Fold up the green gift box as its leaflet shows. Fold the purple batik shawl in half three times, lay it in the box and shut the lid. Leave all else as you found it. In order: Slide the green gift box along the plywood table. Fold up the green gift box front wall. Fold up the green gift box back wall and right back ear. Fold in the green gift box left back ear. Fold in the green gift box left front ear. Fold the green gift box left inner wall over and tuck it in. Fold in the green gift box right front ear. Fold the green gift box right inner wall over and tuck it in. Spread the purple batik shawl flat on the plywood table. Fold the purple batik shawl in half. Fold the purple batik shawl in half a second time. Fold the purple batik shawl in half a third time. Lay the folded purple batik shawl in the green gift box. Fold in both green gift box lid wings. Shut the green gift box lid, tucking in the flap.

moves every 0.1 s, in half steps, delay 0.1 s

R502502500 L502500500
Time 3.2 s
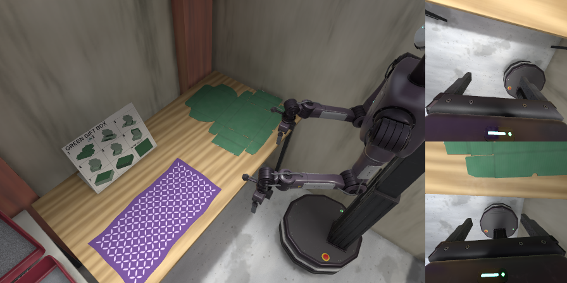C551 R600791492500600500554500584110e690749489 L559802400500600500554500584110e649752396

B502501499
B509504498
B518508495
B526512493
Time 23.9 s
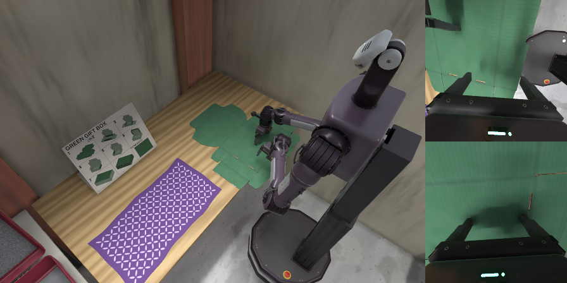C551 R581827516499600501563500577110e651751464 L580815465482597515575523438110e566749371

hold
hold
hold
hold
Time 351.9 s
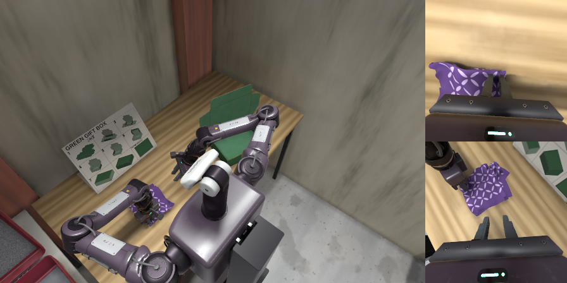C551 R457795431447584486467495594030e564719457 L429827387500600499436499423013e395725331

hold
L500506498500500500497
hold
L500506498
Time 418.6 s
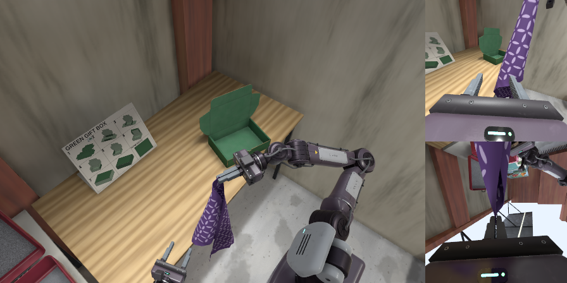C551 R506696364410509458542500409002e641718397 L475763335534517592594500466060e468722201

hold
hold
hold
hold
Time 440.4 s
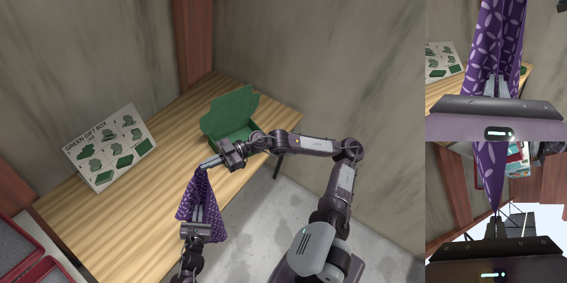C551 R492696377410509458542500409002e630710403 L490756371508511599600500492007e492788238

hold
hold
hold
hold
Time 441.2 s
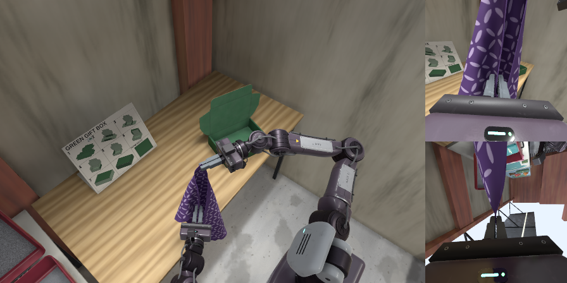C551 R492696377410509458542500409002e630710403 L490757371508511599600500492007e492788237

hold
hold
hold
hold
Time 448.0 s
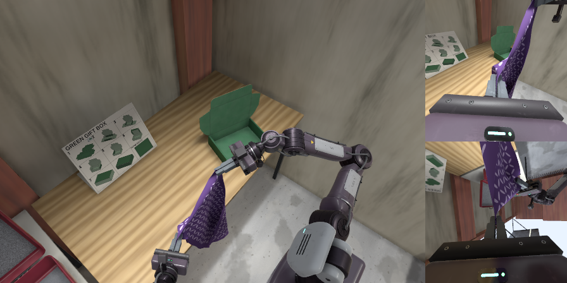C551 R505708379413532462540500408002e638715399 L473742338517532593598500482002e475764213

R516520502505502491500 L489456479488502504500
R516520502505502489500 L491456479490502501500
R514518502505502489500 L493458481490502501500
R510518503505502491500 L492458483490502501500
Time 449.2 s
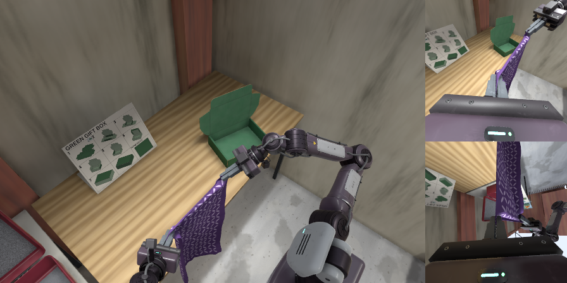C551 R511717380419549467538500408002e638714399 L469719331518550584598500479002e458734217

L495494493e505496489
Le505498489
R507504509
R507504509
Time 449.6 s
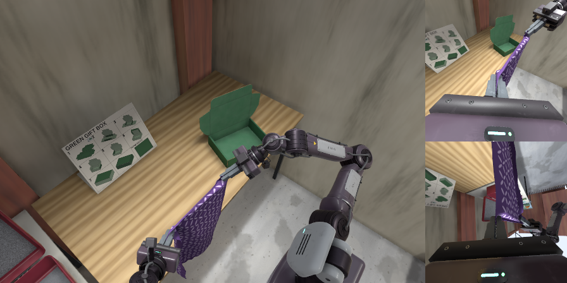C551 R511718380419549467538500408002e638714399 L469718331518551584598500478002e458732217

hold
hold
hold
hold
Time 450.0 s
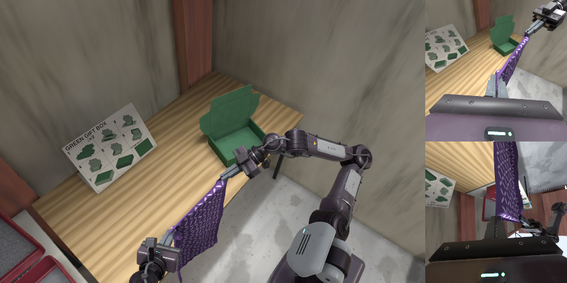C551 R511718380419549467538500408002e638714399 L469718331518551584598500478002e458732218

hold
hold
hold
hold
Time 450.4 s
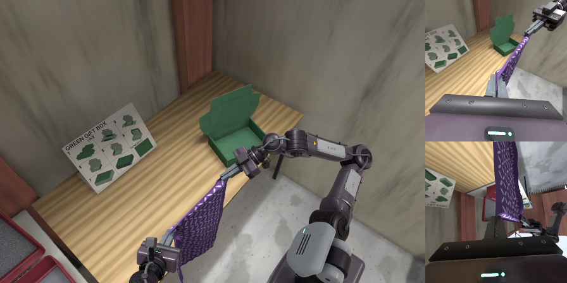C551 R511718380419549467538500408002e638714399 L469718331518551584598500478002e458732218

hold
hold
hold
hold
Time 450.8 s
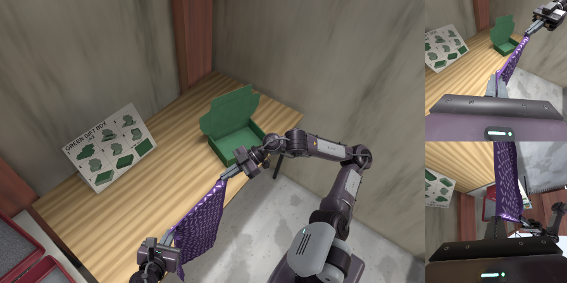C551 R511718380419549467538500408002e638714399 L469718331518551584598500478002e458732218

hold
hold
hold
hold
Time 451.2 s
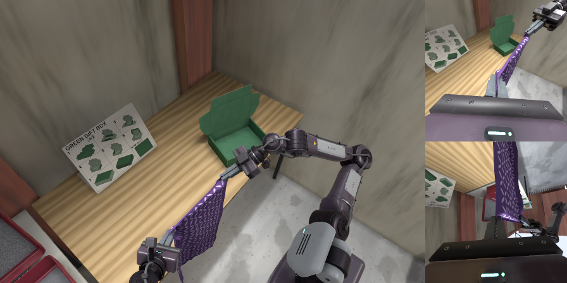C551 R511718380419549467538500408002e638714399 L469718331518551584598500478002e458732218

hold
hold
hold
hold
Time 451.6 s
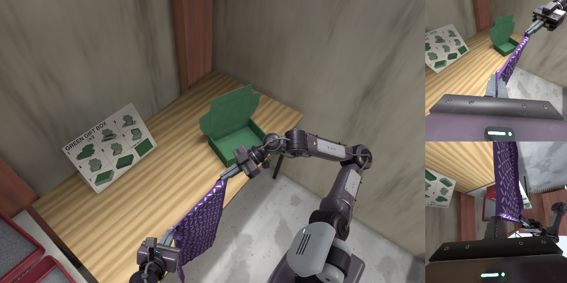C551 R511718380419549467538500408002e638714399 L469718331518551584598500478002e458732218

hold
hold
hold
hold
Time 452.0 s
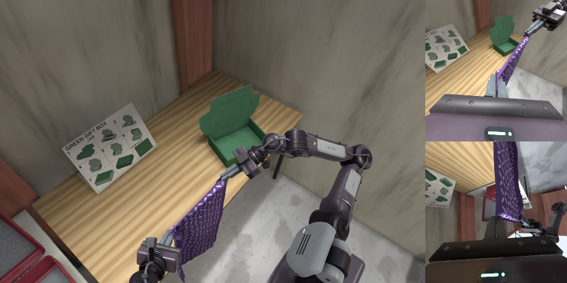C551 R511718380419549467538500408002e638714399 L469718331518551584598500478002e458732218

hold
hold
hold
hold
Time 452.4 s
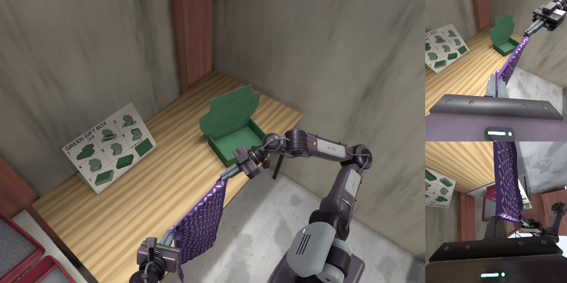C551 R511718380419549467538500408002e638714399 L469718331518551584598500478002e458732218

hold
hold
hold
R507504509502502498500 L495498493498500502500
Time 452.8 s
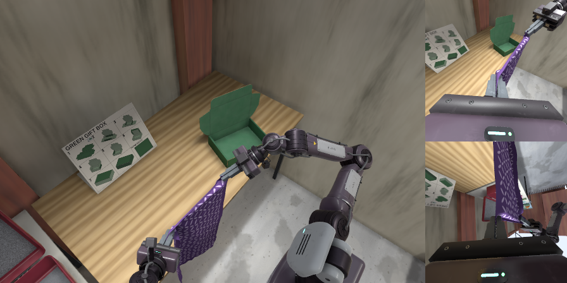C551 R511718380419549467538500408002e638714399 L469718331518551584598500478002e458732218

L495500493493502505500e493482509
R507504509500502500500 L495500495491504509500e493470507
R507502509500500500500 L495500495489506512500e493468509
R507502507500500502500 L495500493486506512500e490462517
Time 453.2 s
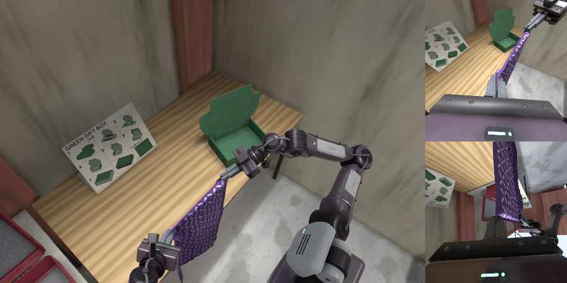C551 R511718380419548466539500408002e638715399 L469718331518557580597504475002e456729220

R507504507500500502500 L495502493484506514500e489460522
R507504507498500502500 L495502495482508517500e492448517
R507502507498498502500 L497502496480508517500e498434512
R507502507501498504500 L499502496480510519500e505424507
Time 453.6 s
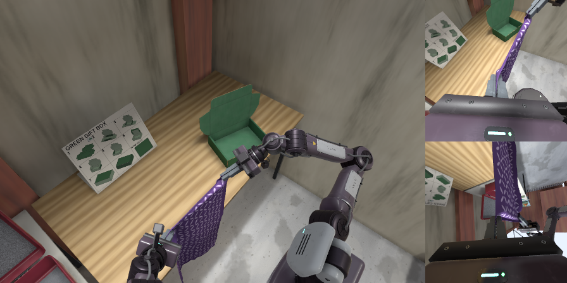C551 R511718380418545464540499409002e639716398 L469719331515569571594511469002e454719225

R507502507501498504500 L497504494478510519500e511420505
R505502505499498504500 L497504494478510519500e515418508
R505502503499498504500 L497504496479510521500e518422514
R505502503499498504500 L497504496479510521500e522424515
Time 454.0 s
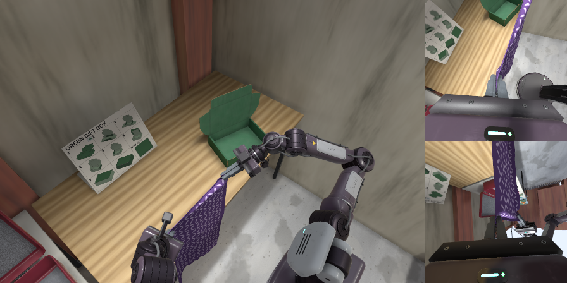C551 R511718381418541461543500410002e640717398 L469719331509582557589518459002e456702227

R505504503499498504500 L499506496478510519500e525428519
R505502503499498504500 L499506496480510517500e525436521
R504502501498498502500 L500506498482508517500e525444523
R502502502498498502500 L500504498484508514500e525450521
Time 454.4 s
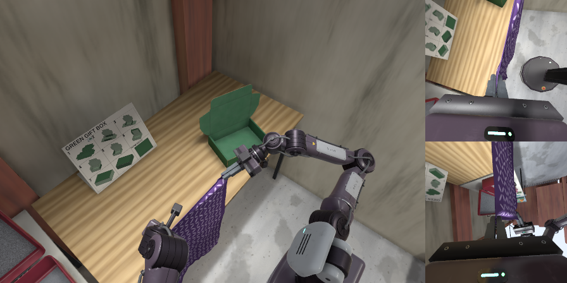C551 R512718381417538459545500410002e641718397 L469720330501590544584523450002e461686231

R502502502499498504500 L499504496486508514500
L500504498488506512500e519466520
R502502500500498502500 L500506498489504510500
R502500500
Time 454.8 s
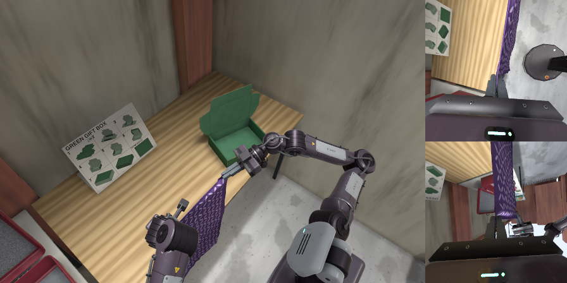C551 R512718382417536457546500411002e642719396 L469720330495594534579525444002e466677235

L500504498498502502500e506492503
L500504498
hold
hold
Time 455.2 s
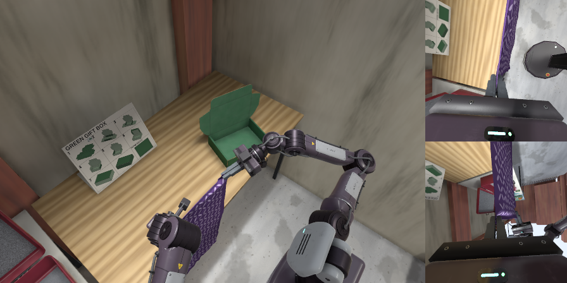C551 R512718382417536457546500411002e642719396 L469720330494594533579525443002e468675236

hold
hold
hold
hold
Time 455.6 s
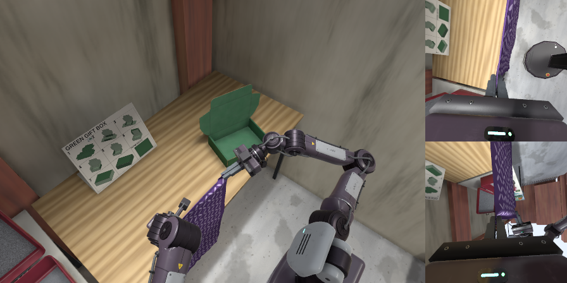C551 R512718382417536457546500411002e642719396 L469720330494594533579525443002e468675236

hold
hold
hold
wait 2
R495500505500502500500 L494504503500502502500
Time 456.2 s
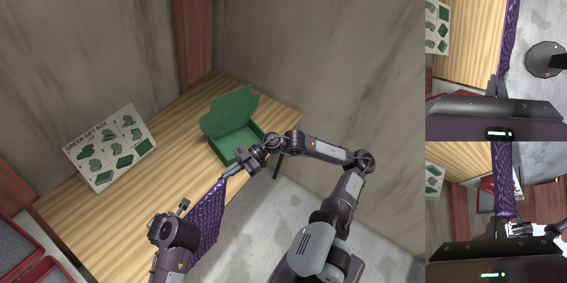C551 R512718382417536457546500411002e642719396 L469720330494594533579525443002e468675236

R489500510500504500500 L489504510503500504500e505492503
R484502514500504500500 L484504514503500504500e508488503
R480502517500504500500 L482502517503500506500e509490505
R478500519500506500500 L478504519505500507500e509490505
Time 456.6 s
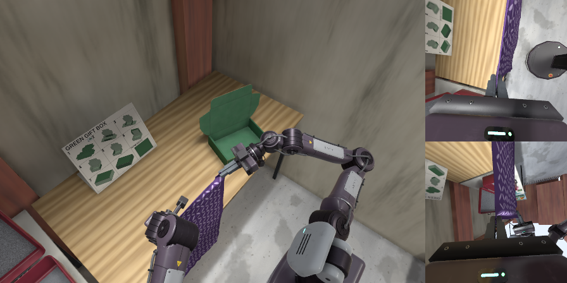C551 R509718384416536459544500410002e640718397 L466720333492594534578527444002e468673237

R476500519500506500500 L476504519505500507500e505492505
R473500522500506500500 L475502522505500507500
R469500524502506500500 L471504524505498507500
R467500527502508500500 L469504526507498507500
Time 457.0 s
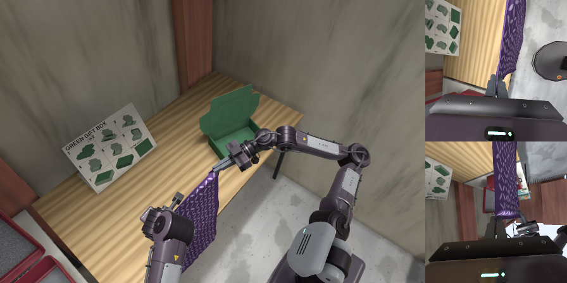C551 R502718390415536463540500408002e635714401 L459720338486592538577534446002e469672239

R468498529500508500500 L469500526507498509500
R465498527500508500500e471474510 L467500527507498509500
R466498529500510500500 L466500529507498509500
R464498531502510500500 L466502531507500509500
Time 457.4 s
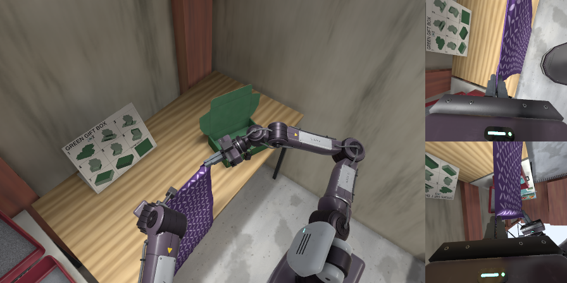C551 R493717397412536468534499406002e629709403 L452720345480588542576541449002e468672243

R462500530502508500500 L466502531508498511500
R462500530500508500500 L466500531508498511500
R462500532500510500500 L466498529507498509500e500498516
R464498529500510500500 L466500529509498509500e500500516
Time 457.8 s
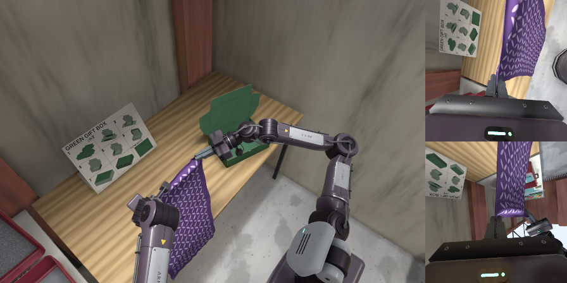C551 R484717404411537474528500404002e621705406 L443720352473585546573549452002e468673247

R464498529500508500500 L466500529509498509500e498504516
R466498529502508500500 L467500527507498509500
R465500527502508500500 L469500526507498509500
R469500524500508500500 L471500526507498509500
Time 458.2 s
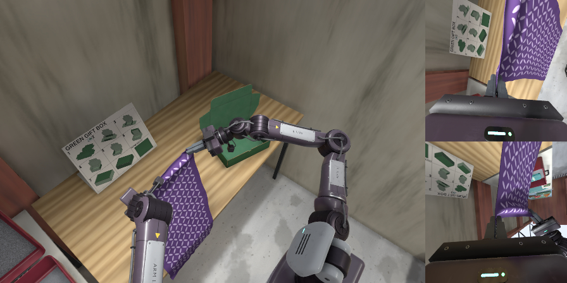C551 R477717410410537479523500403002e615703407 L437720358468580550570556456002e467673250

R471500524500508500500 L473500524507498507500
R473498524500508500500 L475500522505498507500
R474498520500506500500 L476500519505498507500
R478500517500506500500e476490501 L480500517505500505500
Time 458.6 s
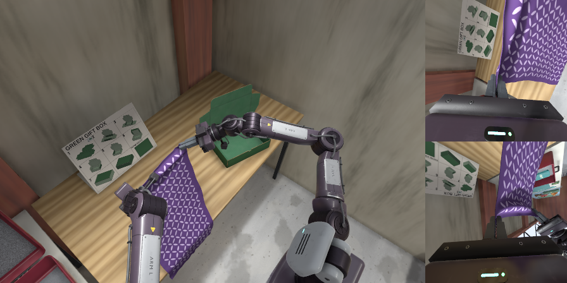C551 R470717416409538484517499402002e607701408 L430720365462576553568562460002e466675254

R480500515500506500500e478486499 L482500515505500505500
R484498512e480492501 L484500512505498505500
R487500510502504500500 L487500510505498503500
R493502505 L495500505
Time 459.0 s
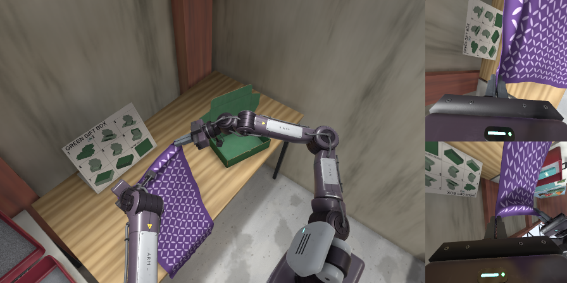C551 R466716419408538486515499401002e604699408 L426720368459573555566565462002e466675256

L500502500500500502500
L502500498
hold
hold
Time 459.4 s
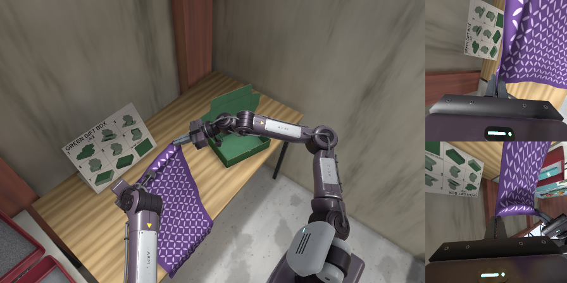C551 R465716420408538487514500401002e603699408 L425720368459573555565566462002e466675257

hold
hold
hold
hold
